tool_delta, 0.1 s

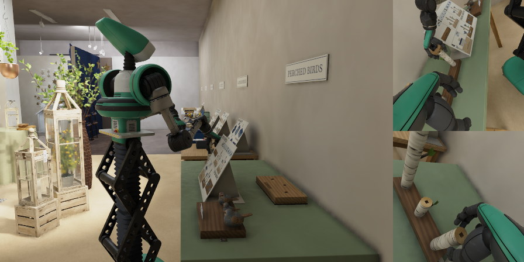R 104 360 1759, 0 100 0, 84 0 54, 44, tips 15 17 124, 24 76 125, 6 76 125, -10 40 66, -22 39 59. L -131 304 1990, 0 100 0, -62 0 79, 50, tips 15 -14 124, 24 -79 125, 6 -79 125, -10 -41 66, -22 -39 60. Base. Camera 1309, 0 13 99, 100 0 0

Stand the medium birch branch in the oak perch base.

R500500500500500500481t500511500i500488500m500488500r500500500l500500500 L500500500500500500499t500500500i500500499m500501500r500500500l500500500 B500500500
